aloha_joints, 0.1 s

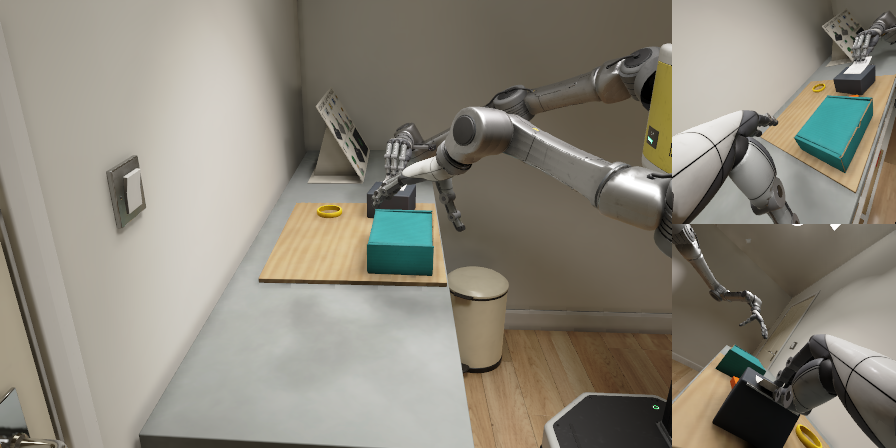R joints 53 54 -79 42 8 81 62, 705 -322 959, 14 73 -67, 16 65 74, 0, tips 17 43 134, 25 56 136, 7 58 135, -11 54 131. L joints 48 66 -40 117 71 -59 28, 652 232 1044, 0 -17 -99, -85 52 -9, 104, tips 6 32 123, 27 -140 120, 5 -157 118, -15 -141 119. Torso joints 745. Base. Camera 696 1271 1449, 11 -92 -38, -99 -11 -3
[0.837, 1.155, -0.706, 2.040, 1.238, -1.025, 0.497, 1.00, 0.006, 0.032, 0.123, 0.027, -0.140, 0.120, 0.005, -0.157, 0.118, -0.015, -0.141, 0.119, 0.928, 0.939, -1.383, 0.725, 0.143, 1.416, 1.081, 0.00, 0.017, 0.043, 0.134, 0.025, 0.056, 0.136, 0.007, 0.058, 0.135, -0.011, 0.054, 0.131, 0.745, 0.000, 0.000, 0.000]

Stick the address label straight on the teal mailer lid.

[0.837, 1.157, -0.705, 2.042, 1.238, -1.025, 0.498, 1.00, 0.006, 0.032, 0.123, 0.027, -0.140, 0.120, 0.005, -0.157, 0.118, -0.015, -0.141, 0.119, 0.966, 1.015, -1.404, 0.837, 0.166, 1.367, 1.107, 0.00, 0.017, 0.053, 0.131, 0.023, 0.049, 0.133, 0.007, 0.056, 0.134, -0.011, 0.053, 0.130, 0.745, 0.000, 0.000, 0.000]
